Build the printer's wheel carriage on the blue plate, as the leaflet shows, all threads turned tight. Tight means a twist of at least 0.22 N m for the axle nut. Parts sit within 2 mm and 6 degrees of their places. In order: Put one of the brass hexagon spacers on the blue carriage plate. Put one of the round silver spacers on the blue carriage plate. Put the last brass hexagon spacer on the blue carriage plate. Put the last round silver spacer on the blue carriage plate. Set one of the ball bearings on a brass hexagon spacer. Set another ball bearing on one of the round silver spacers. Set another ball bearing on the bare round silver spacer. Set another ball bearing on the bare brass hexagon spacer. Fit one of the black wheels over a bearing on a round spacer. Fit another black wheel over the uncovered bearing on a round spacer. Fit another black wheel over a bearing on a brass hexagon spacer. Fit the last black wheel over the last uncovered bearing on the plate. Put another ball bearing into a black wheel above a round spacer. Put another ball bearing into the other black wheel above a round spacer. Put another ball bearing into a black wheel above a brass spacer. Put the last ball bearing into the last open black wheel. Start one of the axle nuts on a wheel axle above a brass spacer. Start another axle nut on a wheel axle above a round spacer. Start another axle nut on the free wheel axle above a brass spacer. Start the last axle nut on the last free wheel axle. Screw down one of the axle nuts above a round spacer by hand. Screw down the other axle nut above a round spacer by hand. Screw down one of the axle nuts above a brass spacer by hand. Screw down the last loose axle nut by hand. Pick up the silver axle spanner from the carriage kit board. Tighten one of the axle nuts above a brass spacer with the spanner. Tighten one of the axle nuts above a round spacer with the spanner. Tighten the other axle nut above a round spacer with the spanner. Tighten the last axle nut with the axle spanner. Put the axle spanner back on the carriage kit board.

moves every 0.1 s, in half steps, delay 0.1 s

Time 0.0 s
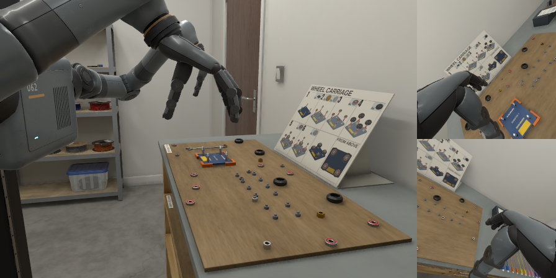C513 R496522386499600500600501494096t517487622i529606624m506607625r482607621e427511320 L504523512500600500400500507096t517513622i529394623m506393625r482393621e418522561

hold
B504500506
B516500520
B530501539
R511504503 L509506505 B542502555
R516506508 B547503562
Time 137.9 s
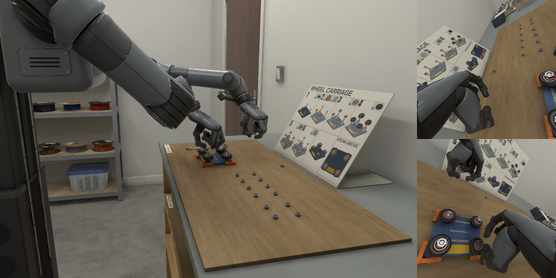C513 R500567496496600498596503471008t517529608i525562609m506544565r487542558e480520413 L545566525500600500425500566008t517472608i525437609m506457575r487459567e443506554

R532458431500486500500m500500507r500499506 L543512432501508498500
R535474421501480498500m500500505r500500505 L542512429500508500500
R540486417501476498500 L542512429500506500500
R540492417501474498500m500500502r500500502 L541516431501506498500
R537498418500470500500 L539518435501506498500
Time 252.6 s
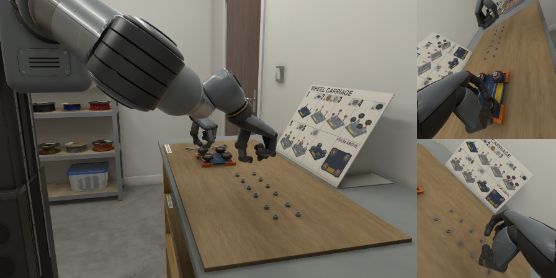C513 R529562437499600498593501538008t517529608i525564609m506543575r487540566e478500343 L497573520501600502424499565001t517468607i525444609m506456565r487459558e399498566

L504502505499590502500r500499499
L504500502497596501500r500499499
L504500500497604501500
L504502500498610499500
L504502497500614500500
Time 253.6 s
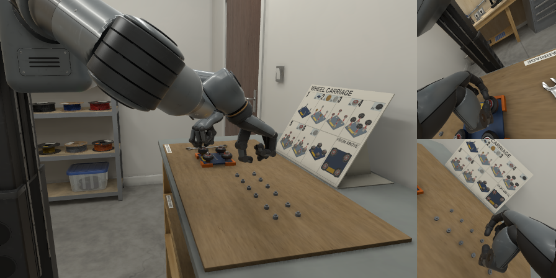C513 R529562437499600498593501538008t517529608i525564609m506543575r487540566e478500343 L496573519501600499582500557001t518467607i525443609m506455564r486457556e438502558

L504502497502440501500t499502500
L504502502500402500500t499503500i500498500e438490531
L503500504498388499500t500504500i500497500
R498498504 L502500505498386499500t500501500
L500500504500386500500
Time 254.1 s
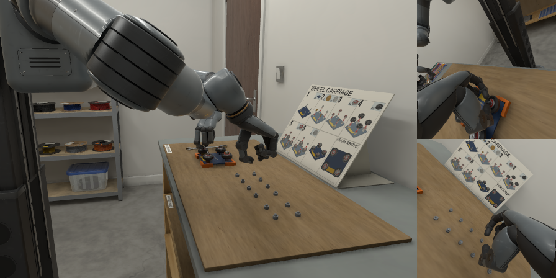C513 R530562437499600498593502537008t517529608i525564609m506543575r487540566e478500342 L497573519502600500526499597006t517470607i525440610m506455564r486457556e427501563

R500500500 L500500504500390500500i500498499m500501505r500501504
L501500503498398499500m500502507r500501505
L499500502498404499500m500501509r500501505e432480509
L497498501499408497500r500501505e430510495
L498498499499412497500t500500501m500499504r500501505e425546479
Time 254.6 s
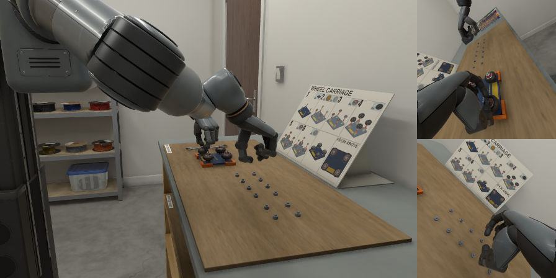C513 R530562437499600499593502538008t517529608i525564609m506543575r487540566e478500343 L497573521500600502430499572006t517470607i525438609m506457572r487459562e403495568

L499498497499410497500r500501504
L498500499501402498500m500500502
L497500501501392498500t500496500i500504500m500500501r500500501
L498498504501388498500t500495500
L499498502501402498500i500505500
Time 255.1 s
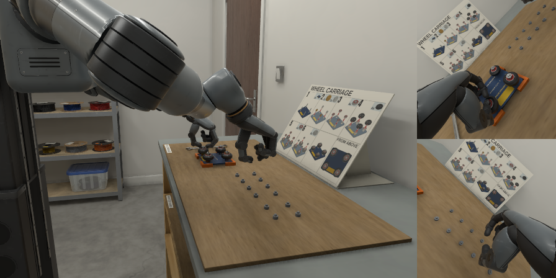C513 R529562437499600498593502538008t517529608i525564609m506543575r487540566e478500343 L496573521500600501401500487003t517468608i525441609m506456575r487460566e387522547

L500500500503446499500t500501499i499505500
L501500498502482501500i500505500
Lt501498499i500502499
Lt501495498i500502497m500500497r500500498
Lt501492498i500504497r500500497
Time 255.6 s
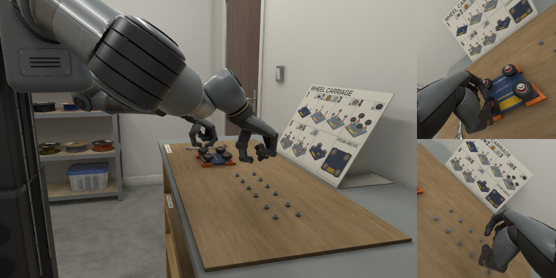C513 R530562437499600498593502538008t517529608i525564609m506543575r487540566e478500343 L496573521500600501407500464002t517469607i525444609m506456575r487460566e387529540

Lt501492498m500500497
L502502501500516500500i499507497m500500497r500500497
L502502501500560500500t502492497m500500497r500500497
L502504501500596500500i499508496m500500497
L503504499500610500500t503491496m500500497r500500497
